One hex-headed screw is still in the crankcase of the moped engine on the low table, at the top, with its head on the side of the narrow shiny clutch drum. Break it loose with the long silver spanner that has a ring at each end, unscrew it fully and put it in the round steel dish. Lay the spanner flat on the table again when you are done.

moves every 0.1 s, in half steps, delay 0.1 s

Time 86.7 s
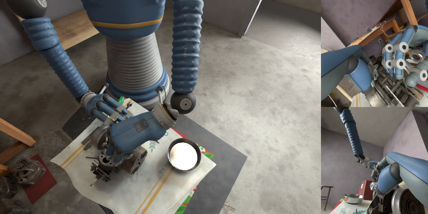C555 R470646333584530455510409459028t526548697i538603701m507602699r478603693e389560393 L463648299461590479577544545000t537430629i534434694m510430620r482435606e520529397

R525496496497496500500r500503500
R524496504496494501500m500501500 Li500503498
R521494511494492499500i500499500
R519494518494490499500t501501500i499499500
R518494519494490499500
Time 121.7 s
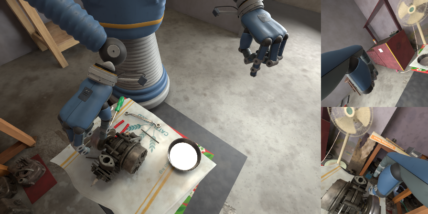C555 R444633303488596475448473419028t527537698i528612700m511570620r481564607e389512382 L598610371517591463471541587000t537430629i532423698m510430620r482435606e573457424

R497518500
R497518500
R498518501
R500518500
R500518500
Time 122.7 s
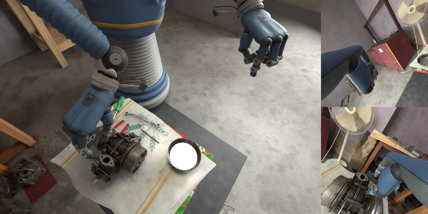C555 R444640303488596475448473419028t527537698i528612700m511570620r481564607e390518382 L598610371517591463471541587000t537430629i532423698m510430620r482435606e573457424

R497502500
hold
hold
R498508501
R497516500500502500500
R495524497
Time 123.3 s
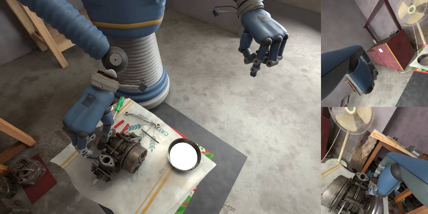C555 R444640303488596475448473419028t527537698i528612700m511570620r481564607e390518382 L598610371517591463471541587000t537430629i532423698m510430620r482435606e573457424

R492530493
R495532497
R498530501
R501530504
R501530504t500501500
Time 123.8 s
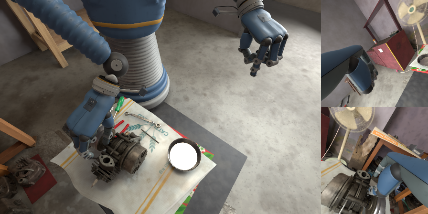C555 R443645302488596476447473419029t526536698i528612700m511570620r481565607e392521383 L598610371517591463471541587000t537430629i532423698m510430620r482435606e573457424

R507518512497500500500
R511502517t501502500
R506476508t502503500
R497460492
R488472481
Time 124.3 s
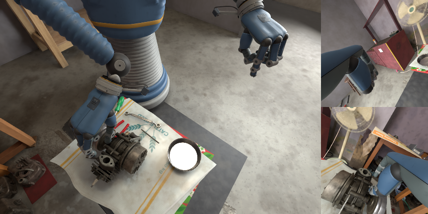C555 R445646304488596474447472420028t525537698i528612700m511570620r481564607e393523383 L598610371517591463471541587000t537430629i532423698m510430620r482435606e573457424

R485496481t501500500
R491520492t500499500
R497528500
R501530504
R502532506
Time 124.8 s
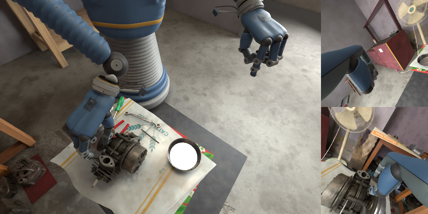C555 R444645302488596475447473419029t526537698i528612700m511570620r481565607e392521383 L598610371517591463471541587000t537430629i532423698m510430620r482435606e573457424

R507518512
R512500519
R506474508e499482498
R495458494
R488470481
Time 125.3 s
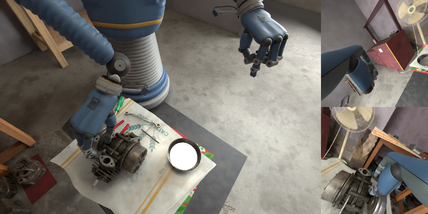C555 R445646304488596474447472420028t525537698i528612700m511570620r481564607e393523383 L598610371517591463471541587000t537430629i532423698m510430620r482435606e573457424

R486496483
R494520492
R498530501
R502528503
R501528504
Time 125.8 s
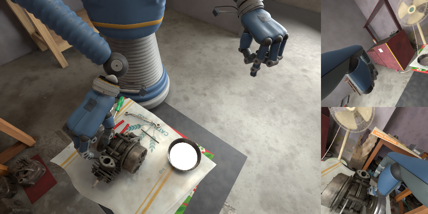C555 R444646302488596475447473420029t526536698i528612700m511570620r481565607e391522383 L598610371517591463471541587000t537430629i532423698m510430620r482435606e573457424

R507516512
R510498520t501501500
R505474509
R495458494
R488472481t502500500
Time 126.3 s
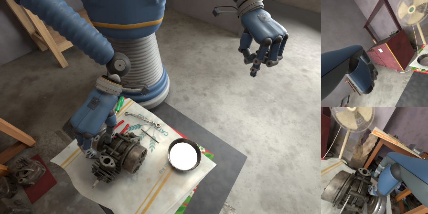C555 R445646304488596474448472420028t526537698i528612700m511570620r481564607e393523383 L598610371517591463471541587000t537430629i532423698m510430620r482435606e573457424

R486496483t501500500
R493520491
R497528500
R502528503
R502528506
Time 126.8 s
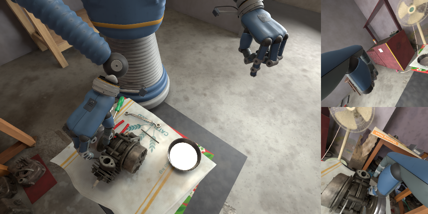C555 R443646302488596475447473420029t527536698i528612700m511570620r481565607e392521383 L598610371517591463471541587000t537430629i532423698m510430620r482435606e573457424

R507516512t500501500
R513502520
R513494520
hold
Rt502500500
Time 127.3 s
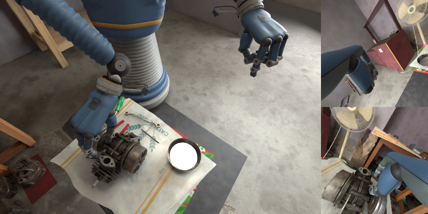C555 R445647305488596475447472420028t525537698i528612700m511570620r481564607e393523383 L598610371517591463471541587000t537430629i532423698m510430620r482435606e573457424

hold
hold
R498488494502496499500t502499501
R494474489502490499500
R488468481e478470494
R486472478t503500500e479480496
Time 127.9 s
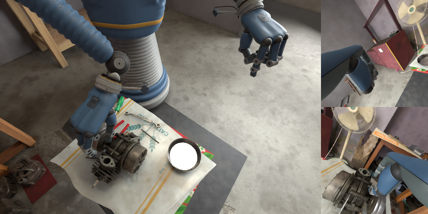C555 R445645304489596474450472418029t526536698i528612700m511570620r481564607e392521383 L598610371517591463471541587000t537430629i532423698m510430620r482435606e573457424

R488486484t500500499
hold
Rt499500500
hold
R500502500
hold
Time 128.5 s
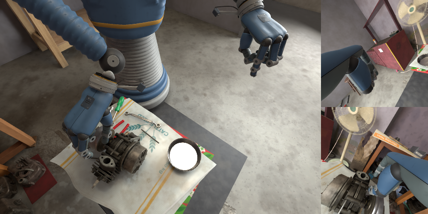C555 R444642302490596475451473417029t527536698i528612700m511570620r481565607e389518382 L598610371517591463471541587000t537430629i532423698m510430620r482435606e573457424

R498508497
R495516494
R492520493
R493516495
hold
hold
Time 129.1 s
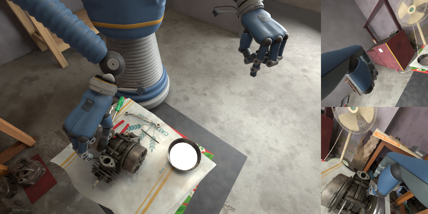C555 R443644301489596475451473417029t527537698i528612700m511570620r481564607e389520382 L598610371517591463471541587000t537430629i532423698m510430620r482435606e573457424

R500514503
R501522504
R501522504
hold
hold
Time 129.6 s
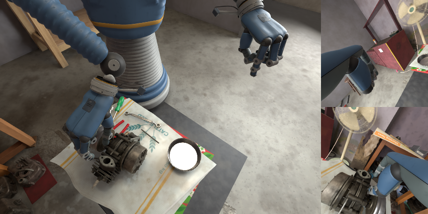C555 R444646302490596475451474417029t526536698i528612700m511570620r481565607e390521383 L598610371517591463471541587000t537430629i532423698m510430620r482435606e573457424

hold
Rt501502499
hold
R496510498t501503500
R497516500
R497520500
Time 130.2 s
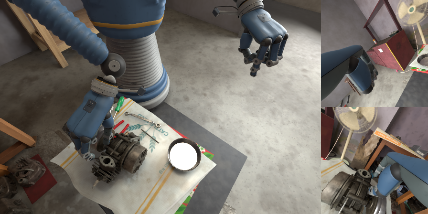C555 R444647302490596475451474417030t526535698i528612700m511570620r481564607e390522383 L598610371517591463471541587000t537430629i532423698m510430620r482435606e573457424

Rt501503500
Rt502504500
hold
hold
R505496509t502505499
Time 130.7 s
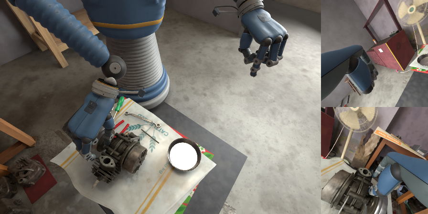C555 R444649302490596475451473417030t526535698i528612700m511570620r481565607e390523383 L598610371517591463471541587000t537430629i532423698m510430620r482435606e573457424

R512492519t502506499
R512490519t502506499
Rt502503500
hold
Rt502499500
